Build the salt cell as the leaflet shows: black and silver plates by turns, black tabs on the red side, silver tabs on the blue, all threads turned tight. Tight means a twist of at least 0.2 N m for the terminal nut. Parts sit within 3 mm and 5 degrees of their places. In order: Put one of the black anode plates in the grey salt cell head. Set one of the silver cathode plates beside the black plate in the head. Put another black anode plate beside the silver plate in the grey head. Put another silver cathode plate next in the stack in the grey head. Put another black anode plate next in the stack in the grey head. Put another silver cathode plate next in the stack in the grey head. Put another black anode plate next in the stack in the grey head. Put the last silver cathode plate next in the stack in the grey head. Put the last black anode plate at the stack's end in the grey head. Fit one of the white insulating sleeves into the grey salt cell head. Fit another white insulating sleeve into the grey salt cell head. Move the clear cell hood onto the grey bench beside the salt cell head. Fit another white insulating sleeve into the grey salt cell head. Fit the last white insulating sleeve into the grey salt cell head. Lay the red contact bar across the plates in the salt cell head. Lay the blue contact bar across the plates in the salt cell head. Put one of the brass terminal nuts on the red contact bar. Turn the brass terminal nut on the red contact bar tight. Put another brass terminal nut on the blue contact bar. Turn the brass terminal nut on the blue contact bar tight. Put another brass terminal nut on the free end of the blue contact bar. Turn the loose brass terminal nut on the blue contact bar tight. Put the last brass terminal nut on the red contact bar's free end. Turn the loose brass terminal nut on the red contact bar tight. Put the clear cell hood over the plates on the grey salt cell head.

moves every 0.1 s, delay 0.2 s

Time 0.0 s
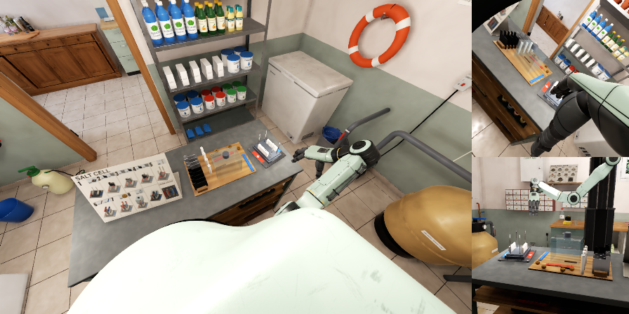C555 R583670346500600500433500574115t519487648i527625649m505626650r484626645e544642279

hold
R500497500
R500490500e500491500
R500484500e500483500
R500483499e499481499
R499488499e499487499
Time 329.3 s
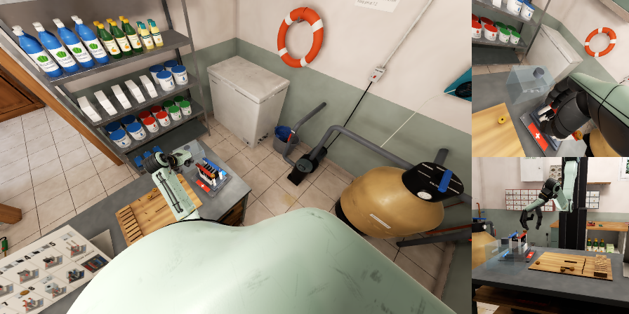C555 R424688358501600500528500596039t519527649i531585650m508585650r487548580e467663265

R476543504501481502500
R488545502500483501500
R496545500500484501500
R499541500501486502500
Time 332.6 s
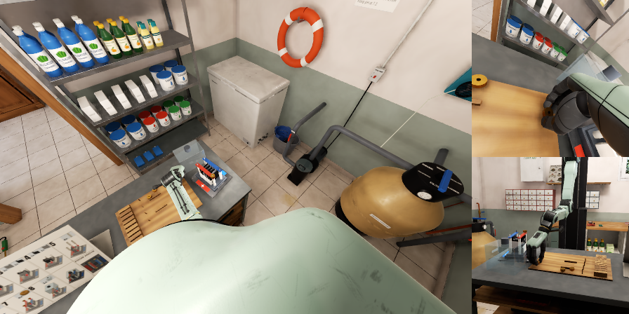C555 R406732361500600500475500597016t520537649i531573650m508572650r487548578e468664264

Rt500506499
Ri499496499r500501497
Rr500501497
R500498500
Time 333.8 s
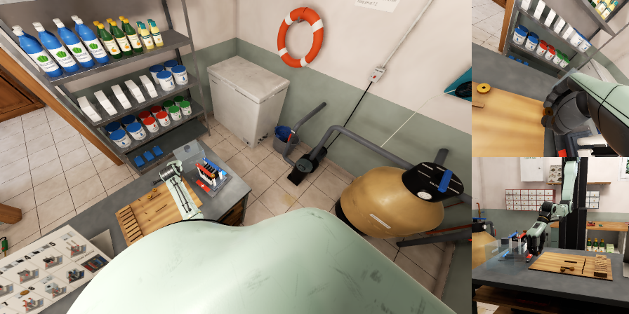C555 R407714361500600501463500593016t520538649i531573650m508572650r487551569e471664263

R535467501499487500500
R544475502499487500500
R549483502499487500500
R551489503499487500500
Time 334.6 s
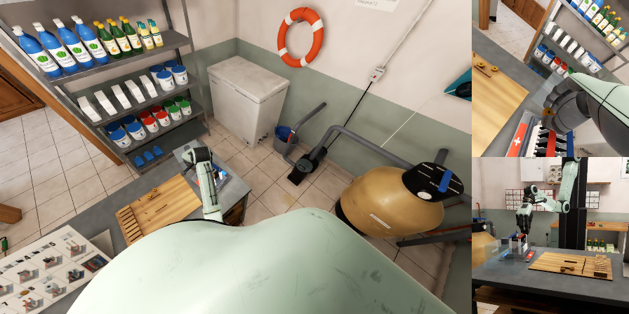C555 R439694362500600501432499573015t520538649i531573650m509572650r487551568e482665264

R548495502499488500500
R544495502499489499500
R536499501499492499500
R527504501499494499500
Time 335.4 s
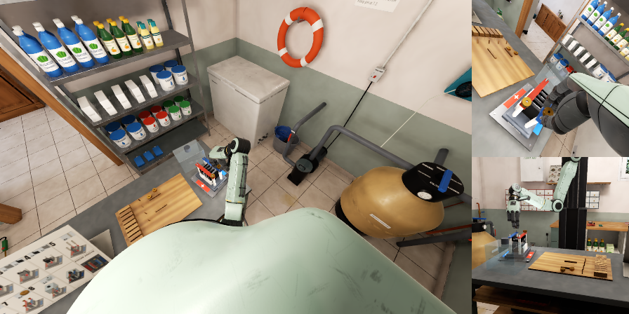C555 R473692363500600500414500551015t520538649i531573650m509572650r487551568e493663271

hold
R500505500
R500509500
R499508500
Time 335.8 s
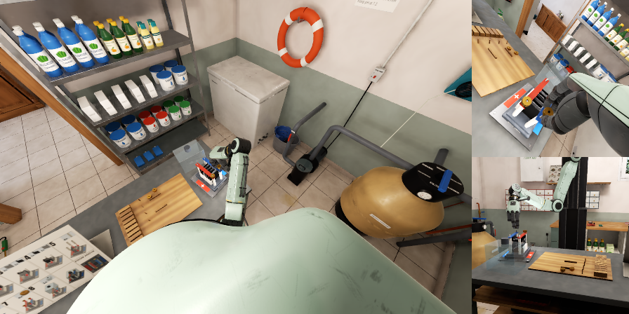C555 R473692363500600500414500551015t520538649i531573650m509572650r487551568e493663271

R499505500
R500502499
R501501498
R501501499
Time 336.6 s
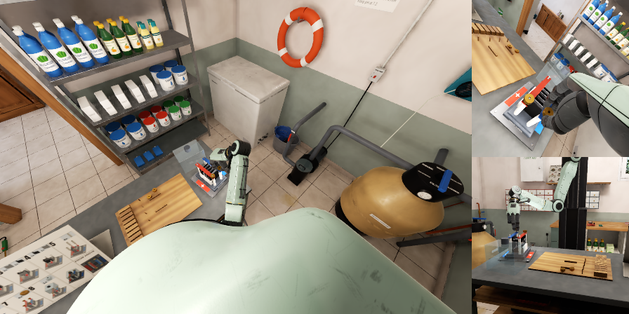C555 R473696363500600500414500551015t520538649i531573650m509572650r487551568e493664270

R500501500
hold
Rt501508498i499494498m499497499
Rt502511497i499493497m499496498
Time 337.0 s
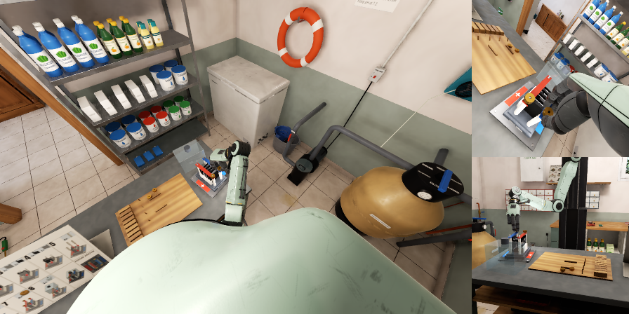C555 R473697363500600500414500551015t520538649i531573650m509572650r487551568e492664270

R500500500t503521493i498488495m499491496r500500502
R500502500i498489496r500500501
Rt500506498i499497499m500498499
R500502500t499499501i500501501m500501501r500500499
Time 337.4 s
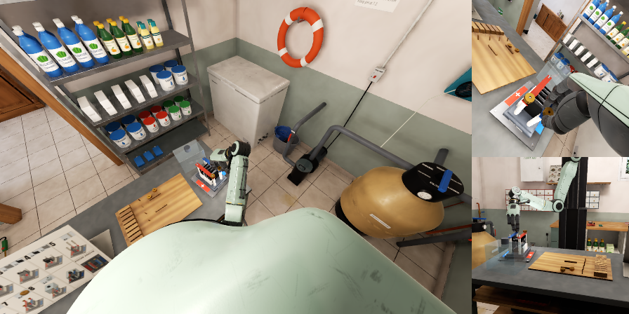C555 R473697363500600500414500551014t520538648i531572650m508571649r487551568e492664270

Rt499498500i500502500m500502500
Ri500502500
R499501500t500499500m500502500
Rt500497500i500503500m500504500
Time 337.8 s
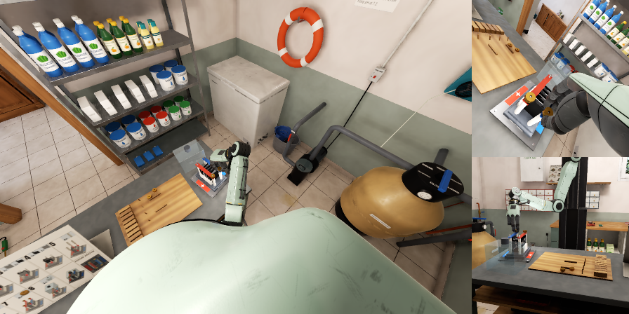C555 R473698363500600500414500551018t520536649i531574650m508573650r487551568e492664270

R499501500t500495500i500505500m500506500r500499503
Rr500499506
Rt500499500r500497508
Rt500501500r500498507
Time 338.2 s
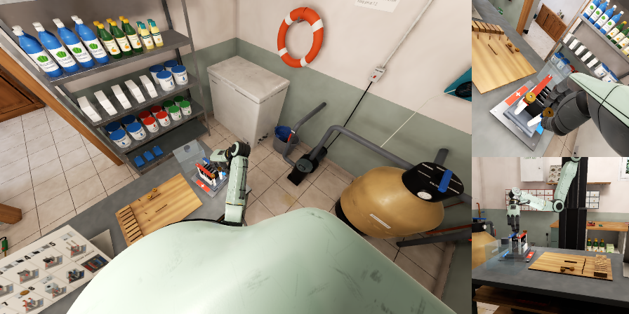C555 R473698363500600500414500551024t520534649i531577650m508576650r487551569e492664270

Rt500503500i499498500m500499500r500499506
R500500500500502499500t500506500i499495500m500496500
R500500500500504499500
R500500500500504500500t500505500i500495500m500496500
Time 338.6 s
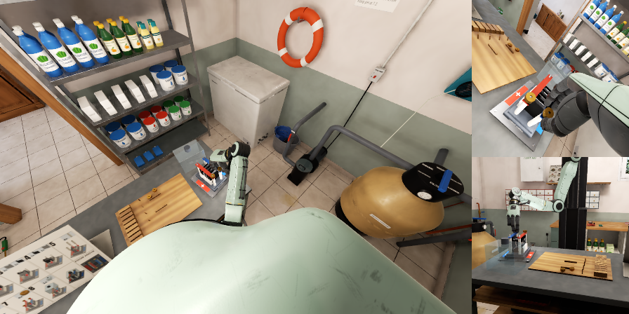C555 R473698363500600500414500551026t520533649i531578650m508579650r487548578e492664269

R500500500500504501500t500501500i500499500m500499500
R500500500500505500500t501509498i500497499m500497499r500500499
R499500500500507500500t502520493i499492497m500493497r500500496
R499500500500518500500t503528490i498487496m500489495
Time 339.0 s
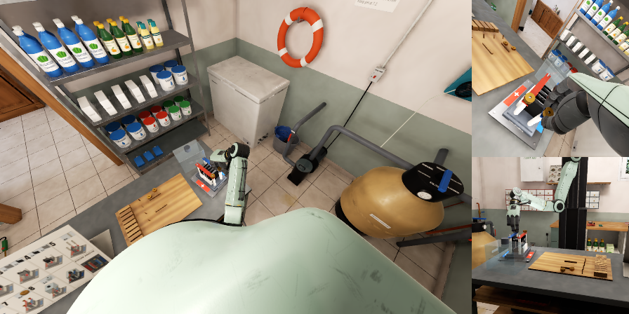C555 R473698363500600500418500557019t520536649i531574650m508575650r487549580e492664268

R499500500500530500500t503526491i498489496m500492496r500500496
R498499500501535500500i498488496m500492497r500500497
R498499500501534500500t503524492r500500497
R499499501500533500500t504523492r500500497
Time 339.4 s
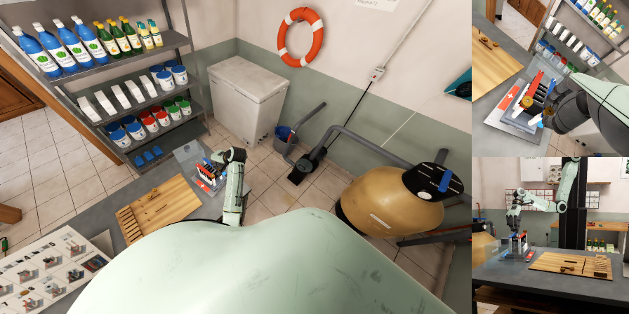C555 R473699363500600499436501577014t519539648i531573650m508571648r487549576e490666262

R499499501500533499500t504521493i498490497m499493497r500501497
R499499501501532499500t504520493r500501497
R499499501501532500500t504519494i498491497m500494498r500501497
R499499501501532500500t504518494m500495498r500501497
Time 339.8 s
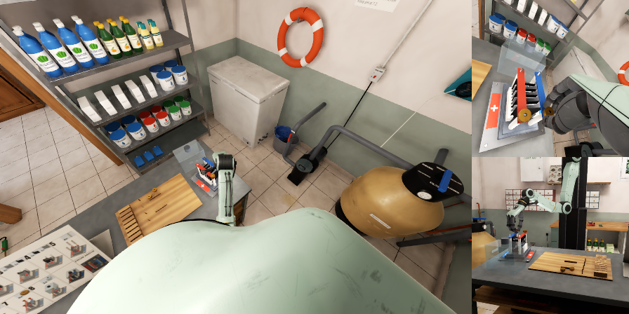C555 R473699363500600499488501599014t519539648i531573649m508571648r487549571e487668252

R499499501500532499500
R499499501500533499500t503517495r500502499
R499500501500534500500i498491497
R499499501500536500500
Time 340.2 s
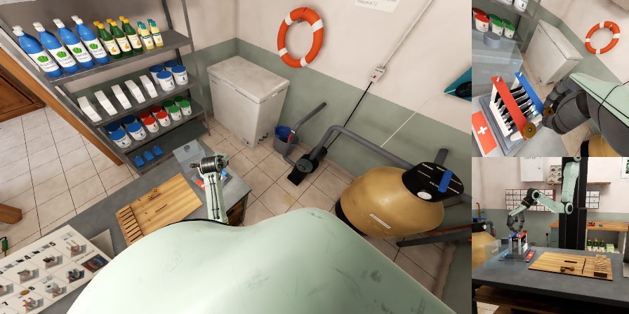C555 R473699363500600500536500593014t519539648i531573650m507572649r487550568e484668254

R499499501500538499500
R500500501499540499500t503516495
R500499501499542500500
R500499501499540500500
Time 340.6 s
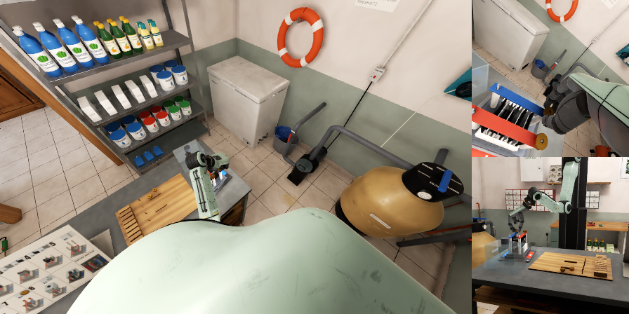C555 R473699363500600501580500559014t519539648i530573650m507572648r487552568e478665265

R500499501499525499500
R500499501499509499500
hold
hold
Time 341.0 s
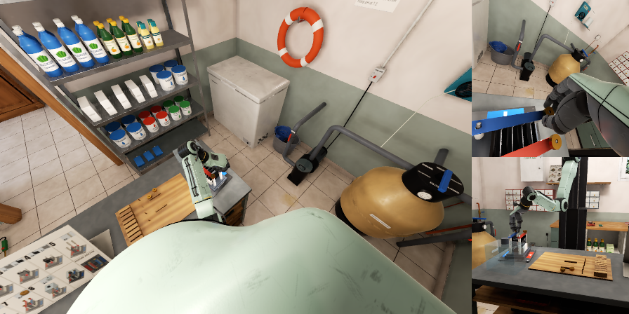C555 R473699363500600500599500517014t519539648i530573650m507572648r487552568e474661275

R500499501500498500500t501508498i499495499m500497499
R500499500500496500500t499500500i500499500m500500501
R500499500500496500500t500499500i500501500m500501500
R500500501500493500500
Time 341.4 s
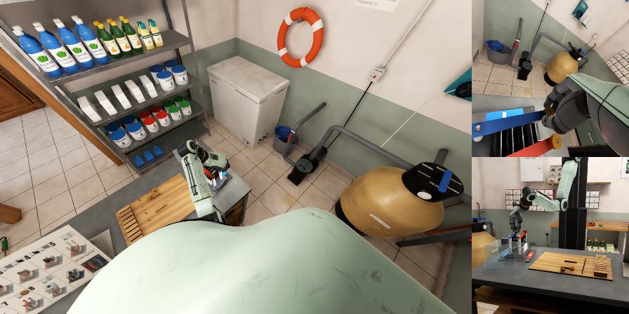C555 R473699363500600500598500519015t519539648i530574650m507572649r487552568e474661275

R500500500500479500500t500500499i500501499m500501499
R500500500500464500500t500499500i500502500m500501500
R500500499500460501500t500496500i500504500m500504500
R500500499501461501500
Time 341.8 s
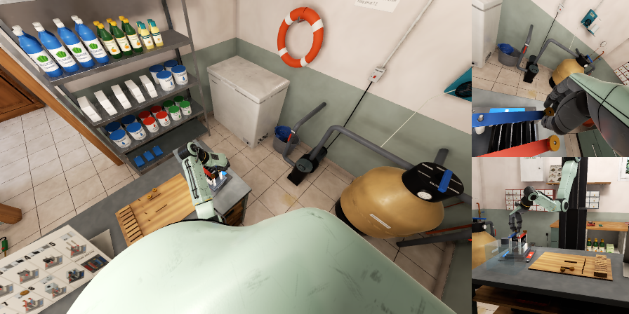C555 R473698363501600499594500535018t519537649i530574650m507574649r487552568e475663271

R501500500501463500500m500503499
R500500500501465500500m500501500r500498504
R500500500501466501500i500501500m501501501r500499506
R500500500500467501500m501501501r500499506
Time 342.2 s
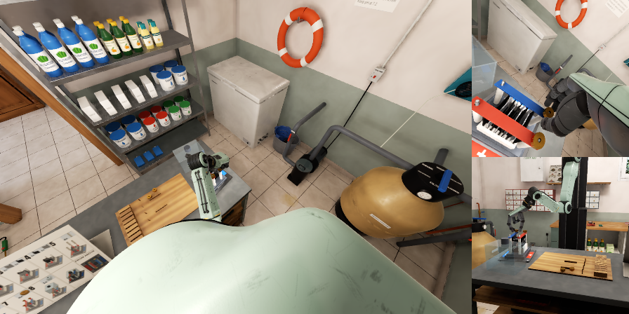C555 R473698363501600499552500586026t519533649i531578650m507578648r487552568e483668256

R500501499500468500500r500499506
R500501500500468500500r500498505
R500501500500469501500r500498505
R501500500500469501500
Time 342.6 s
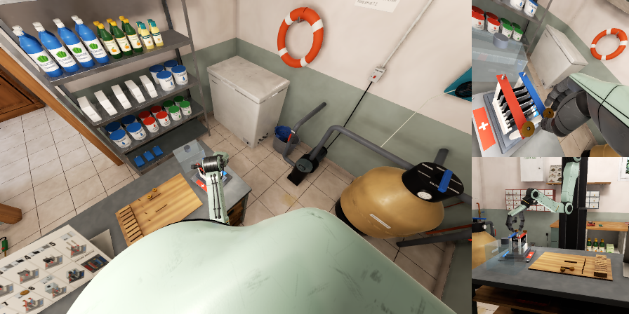C555 R473698363501600500503500600027t519533649i531579650m508579649r487550576e487668252

R501500500500468501500m500501500
R500500500499467501500
R500500500499467501500
R500501500499465500500
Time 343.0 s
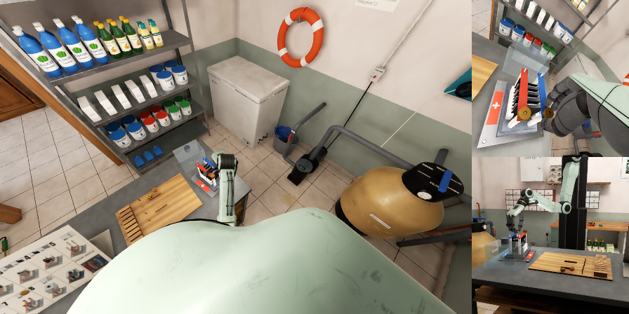C555 R473698363501600500455500589027t519533649i531579650m508579649r487548580e489667258

R500501500499462500500
R500500500499460501500t500502500m500499500
R501500500499459501500t500505500i500496500m500496500
R500500500499457500500
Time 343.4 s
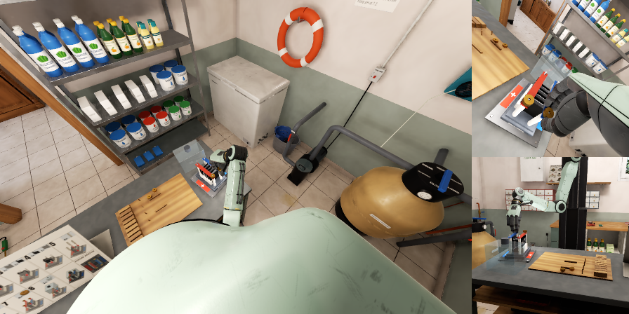C555 R473699363501600501419500558027t519533649i531579650m508580649r487548580e492665267

R500499500499469500500t500504500m500496500
Rt500499500i500496500m500496500
R499500499498512500500t500504499i500499500m500499500
R499500499499532500500t501516495i499494498m500495497r500501497
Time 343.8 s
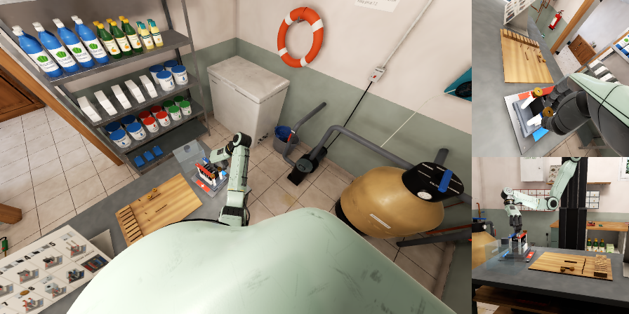C555 R473698363500600501400500503020t520536649i531575650m508575649r487548580e494658283

R500500498500542500500t503527491i498490496m499491495r500500496
R499499498500543500500t505532488i498487495m499488494
R498499500500541500500i498487495m499490496r500500497
R498499500501539500500i498486495m500489496r500500497
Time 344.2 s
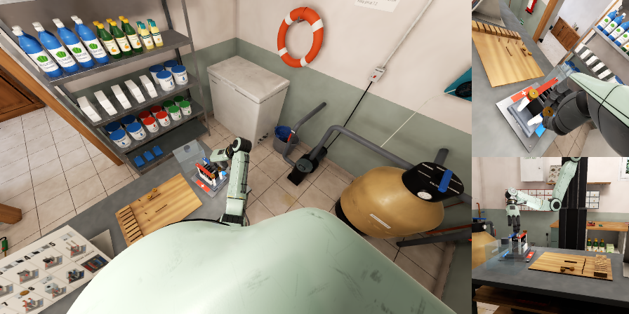C555 R473699363500600500413500549014t517539648i530573649m508572648r487549576e492664269

R498499500501537500500r500500497
R498499501501535500500t507527490i498487496m500491496r500501497
R498499501501533499500t507525491i498488496m499491496r500501497
R498499501500532499500t507524492i498489497m499492497r500501497
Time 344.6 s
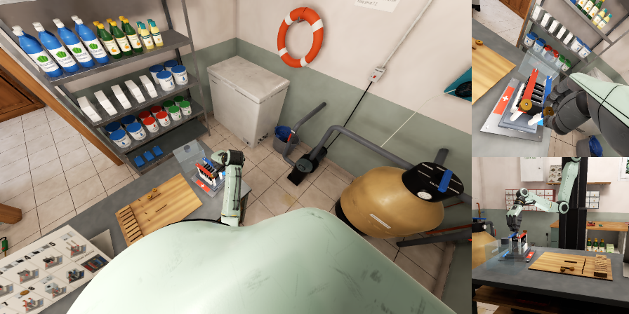C555 R473699363500600499448500586013t517540648i531572649m508571648r487548573e489667258

R498499501500532500500t506522493i498490497m500493498r500501497
R498499501501532500500t506520494i498491497m500494498
R498499501501532499500t506519494i498492497m500495498r500501498
R498499501500533499500t506517495m500496498r500502498
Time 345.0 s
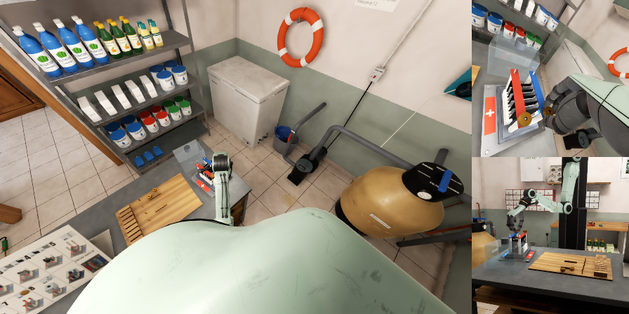C555 R473699363500600499502501600013t517539648i531572649m508571648r487550569e486668252

R498499502500534500500t506516495i498493497
R498499502500534500500t505515495m500496498
R499499502500536499500t506516495
R499499502500538499500t505518494i498491497m500495498
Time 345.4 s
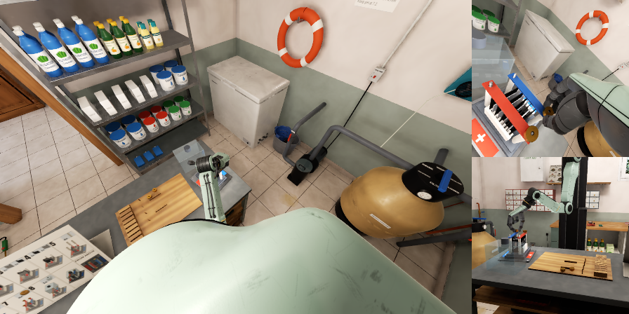C555 R473699363500600500544500590014t518539648i531573649m508571648r487552567e484668255

R499499502500540500500t505521493i498490496m500494497
R499499502500542500500t505522492i498489496m500493497
R500499502500539499500
R500498502499524499500t506523492i498488496
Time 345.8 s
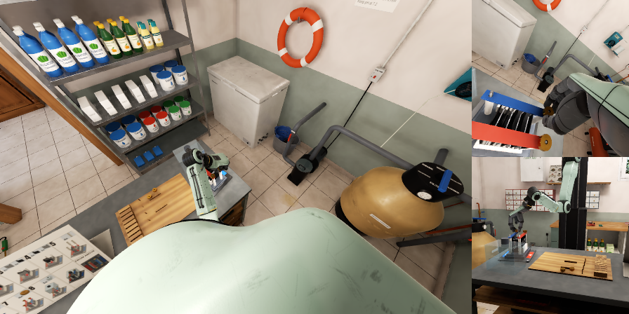C555 R473699363499600500586500551014t518539648i531573649m508571648r487552567e478665266

hold
Rt506523492m500492497
hold
Rt504516495i498492498m500495498
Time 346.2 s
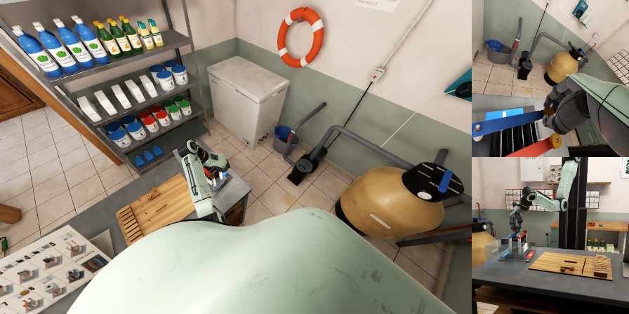C555 R473699363500600500599500517013t518540648i531573649m508571648r487552567e474661275

R500499502500498500500t501505499i499498499m500499499
R500499502501496500500t499500500i500501500m500501500
R500499501501496500500t500499500
R500499501500492500500i500501500m500501500
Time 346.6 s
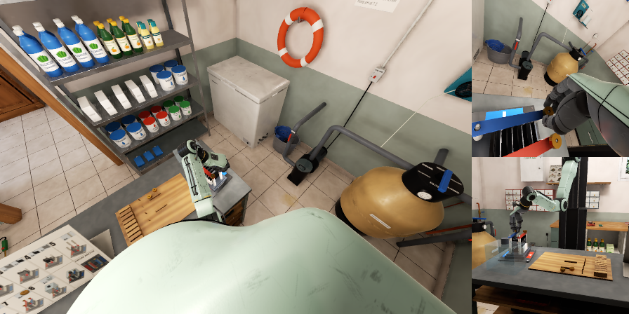C555 R473699363500600499598500519015t519539648i531574649m508572648r487552567e474661275

R500500502500478500500t500500499m500501500
R500500501500464500500t500498500i500503500m500503500
R500499499500460500500t500498500i500502500
R500499499501461500500t500498500i500501500m500502499
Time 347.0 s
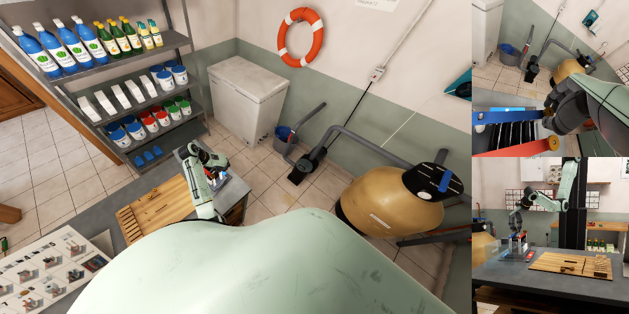C555 R473699363500600500593500536018t518537648i531575649m508574648r487552567e476663270

R501500500501462500500
R500501500501465501500m500501500r500499503
R500501500501467501500t501499500i500501500m500502501r500498506
R500500500500467500500i500502501m500502502
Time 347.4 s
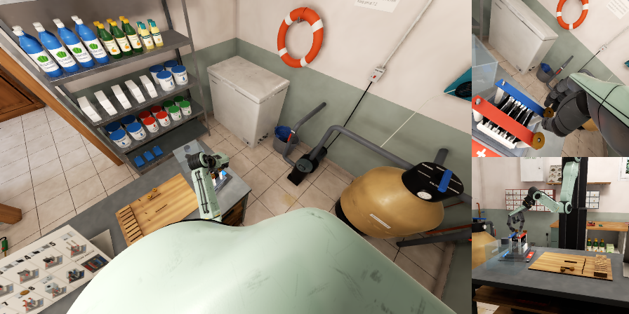C555 R473698363501600499550500587023t518534648i531577649m508577648r487552567e484668255

R500500499500468500500r500499506
R501500500500469501500m500501501r500499506
R501501500500469501500r500499506
R500501500500468501500r500499504
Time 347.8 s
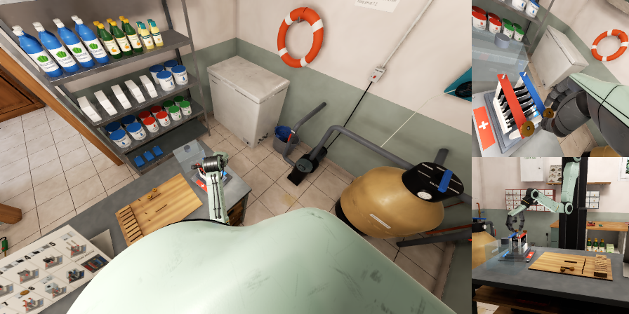C555 R473698363501600500502500600026t519534648i531579650m508579650r487550574e487668252

R500500500500468501500
R501500500500468501500
R500500500499467500500
R500500500499464500500
